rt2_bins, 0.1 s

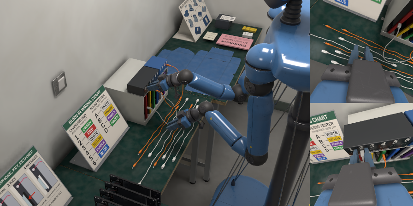R 644 10 240, 85 0 -53, 0 -100 0, 20. L 475 146 128, 75 16 -65, 21 -98 0, 20. Base. Camera -48 1467 1395, 33 -71 -62, -91 -41 -1

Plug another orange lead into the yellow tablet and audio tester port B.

0 123 128 131 128 136 128 200 130 130 127 128 128 133 221 128 128 128
